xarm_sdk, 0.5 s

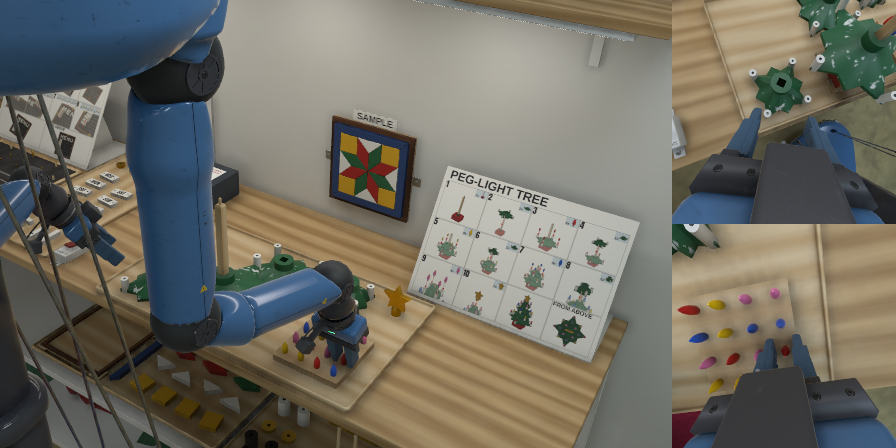R 413 -330 37, 27 -5 -96, -18 -98 0, 25. L 408 196 140, 45 -38 -81, -64 -77 0, 62. Base. Camera -604 -678 989, 80 30 -52, 37 -93 4
right.set_servo_cartesian([413.5, -330.2, 36.8, 180.0, -16.0, -10.1])
right.set_gripper_position(225)
left.set_servo_cartesian([408.1, 195.9, 140.4, 179.8, -36.3, -39.8])
left.set_gripper_position(563)
base.move(0.0, 0.0, 0.0)

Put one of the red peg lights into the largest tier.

right.set_servo_cartesian([413.6, -330.3, 37.0, 180.0, -16.0, -10.7])
right.set_gripper_position(0)
left.set_servo_cartesian([408.2, 195.8, 140.5, 179.8, -36.3, -39.8])
base.move(-0.1, 0.0, 0.0)
